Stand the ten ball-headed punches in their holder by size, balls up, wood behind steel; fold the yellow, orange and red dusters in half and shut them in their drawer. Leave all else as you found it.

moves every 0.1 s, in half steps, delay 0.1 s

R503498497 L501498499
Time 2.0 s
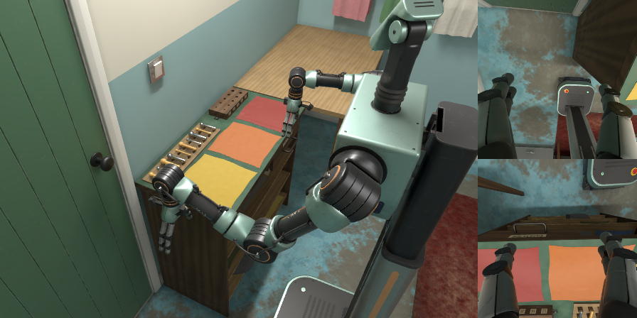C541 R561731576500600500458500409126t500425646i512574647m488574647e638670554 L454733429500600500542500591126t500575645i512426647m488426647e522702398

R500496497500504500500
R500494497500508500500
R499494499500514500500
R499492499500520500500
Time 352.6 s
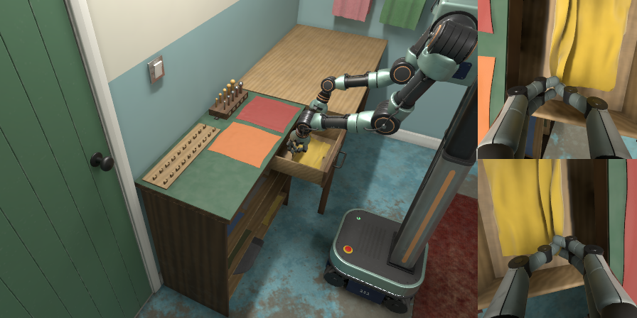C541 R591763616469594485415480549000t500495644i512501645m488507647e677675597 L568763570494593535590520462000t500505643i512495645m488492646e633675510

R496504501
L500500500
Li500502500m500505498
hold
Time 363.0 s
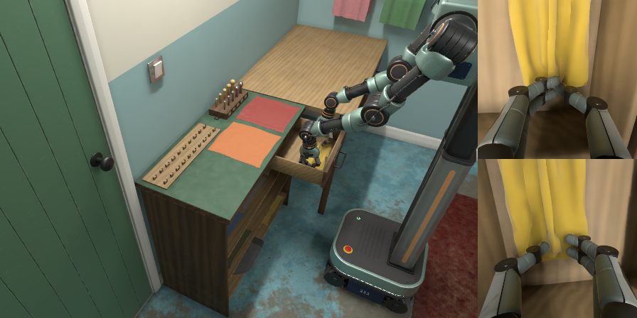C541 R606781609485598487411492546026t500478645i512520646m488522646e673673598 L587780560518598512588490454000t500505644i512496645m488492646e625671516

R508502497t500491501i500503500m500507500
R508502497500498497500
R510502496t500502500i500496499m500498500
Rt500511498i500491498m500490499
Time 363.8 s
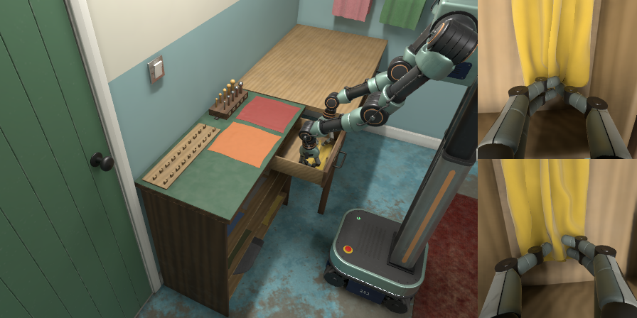C541 R607782608486598486411494545013t500485641i512512643m488519644e674673598 L587780560518598512588490454000t500505644i512496645m488492646e625671516

Rt500497502m500500501
Rt500497502i500500502
Rm500501501
Rt500498501i500501501m500502501
hold
Rt500498501
Rm500502501
Rt500498501i500501501
hold
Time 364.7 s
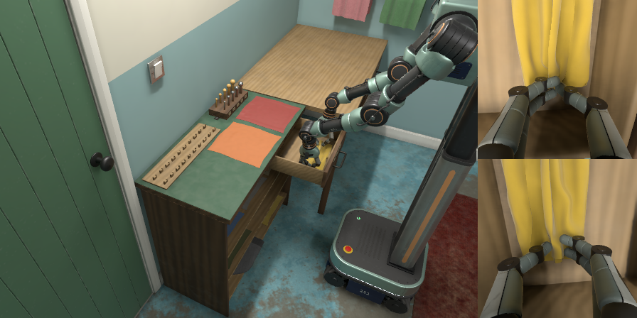C541 R607782608487598486411494545015t500483644i512512647m488517645e674673597 L587780560518598512588490454000t500505644i512496645m488492646e625671516

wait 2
R500498500t500498501i500501500 L501496501t500497499i500500501m500504498
R500496500t500497501i500504500m500503502 L500496500t500501500i500497501m500501499
R500494500t500496501i500507500 L500496500t500509501i500490501m500494500
R500494500t500496500i500507500m500503501 Lt500508501i500493501m500496500
R497492500t500497500i500505500 L500496500t500512501i500489501m500490501
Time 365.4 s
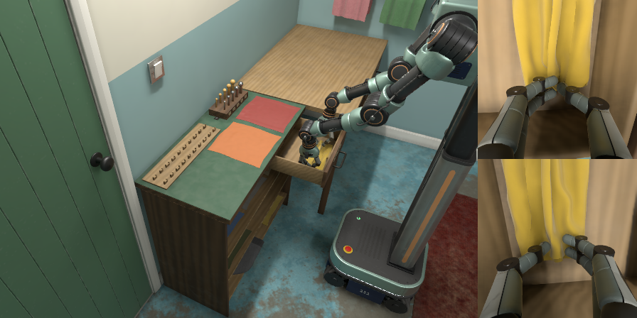C541 R607781608487598486411494545021t500480645i512517647m488520646e674674597 L587779560518598512588490454003t500510644i512491646m488490646e625671516

R497492500 L499496501t500506501i500495501m500495501
R499492501 Lt500506500i500494500m500494500
R500494500499500501500 L500496500t500504500i500495500m500496500
R500492500496500501500 L500494500504500501500t500504500i500495500m500495500
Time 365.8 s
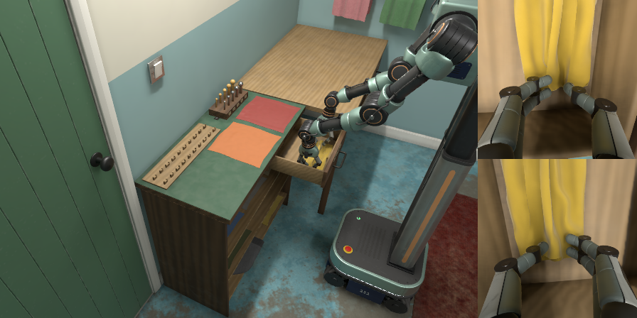C541 R606780608486598486411494545026t500478645i512521647m488521647e674674597 L586779560518598512588489454019t500519645i512483646m488483647e624670517

R501490501492500500500 L501490499509500503500m500497500
R501488501493500499500 L503486497510498504500
R501486501496498496500i500501500 L503484497511498506500t500501500i500499500m500499500
R500482500497498494500 L499482499513496507500
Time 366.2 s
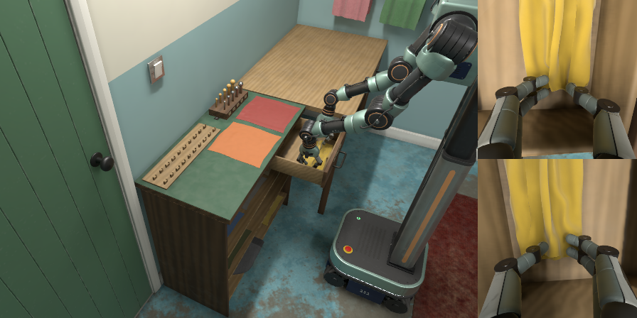C541 R606778608487597481411497545026t500478645i512521647m488521647e675674598 L586777560516597517589494454026t500522645i512479646m488479647e629673514

R496480501 L499482499510496507500
R497482503499500499500 L497484503509498506500
R497482506t500499500m500501500 L494486509507500504500t500501500m500499500
R497484511503500500500 L492488514506500503500
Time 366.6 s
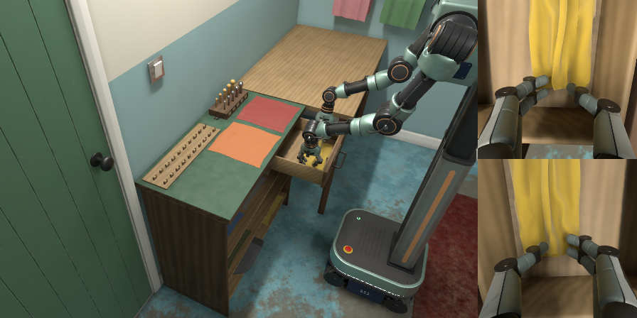C541 R606775609489597480411499545027t500478645i512521647m488521647e674674598 L585774561511596525590501456027t500523645i512479647m488479647e635676510

R494486514504500501500 L490490518506498500500
R493488513504502501500 L489492520506498500500
R493492513504502501500i500501500 L487494516506500500500i500499500
R492498509506500503500 L487498513504500501500
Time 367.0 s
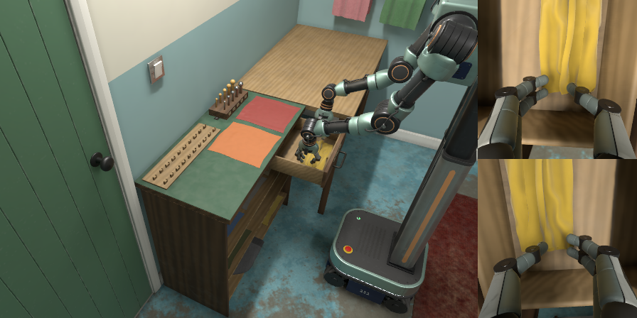C541 R604773612489598482411498545028t500477645i512522647m488522647e675674598 L583773565511595528590503456028t500523645i512479647m488478647e634675510

R490502507 L489504509
R490506504506500500500 L489506506500498503500
R492508503507500499500t500499500i500501500m500501500 L492508503497500503500t500501500i500499500m500499500
R494508500507500499500 L494508503496500504500
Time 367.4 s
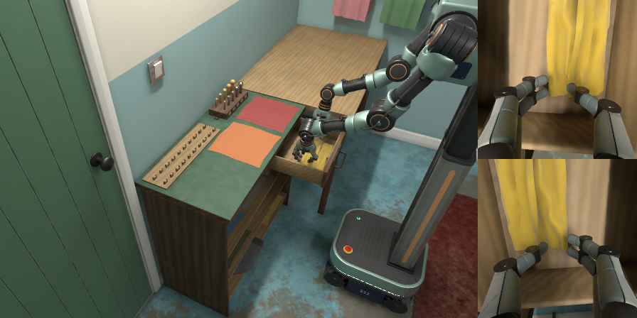C541 R602774613488598486411496545028t500477645i512522647m488522647e673673599 L580774567510595529590504457029t500523645i512478647m488478647e630674512

R496506501507500499500 L497506503496500504500
hold
L500498500
hold
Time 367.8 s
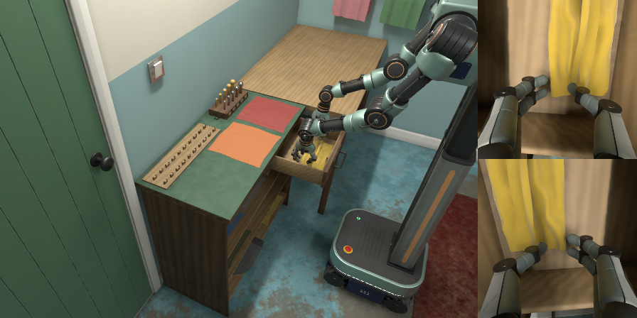C541 R601775614489599490411495545030t500476645i512523647m488523647e670672599 L579775567508596527590505457030t500524645i512477647m488477647e628672514

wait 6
R501500499 L501500499
R501508499e496510501 L501510499e496510501
R501516499e497518500 L501516499e499520501
R501516499e500520500 L503516500e500520500
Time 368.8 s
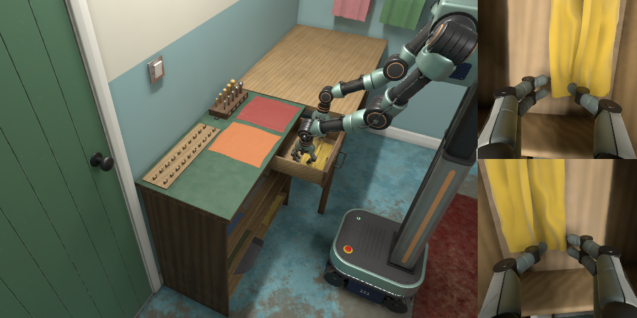C541 R601777614489599490411495545030t500476645i512523647m488523647e669672599 L579777567508596527590505457030t500524645i512477647m488477647e628673514

hold
hold
L501496499
hold
hold
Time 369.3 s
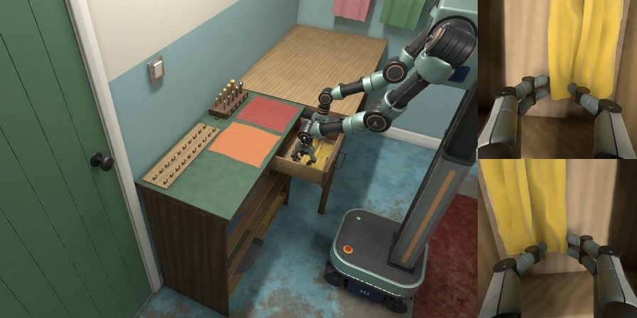C541 R601778614489599490411495545030t500476645i512523647m488523647e670675599 L579778567508596527590505457030t500524645i512477647m488477647e628676514

Rt500496500i500504500m500505500 L501500499t500498500i500502500m500502500
R503502500 L500502497499500501500t500495499i500504499m500504499
R503506500501500499500 L500506497t500498500i500502500m500502500
R503508500500500497500t500498500m500501500 L500506497497500503500t500501500i500500501m500499500
R500506500500500497500i500501500 L501508496496500501500i500499500m500499500
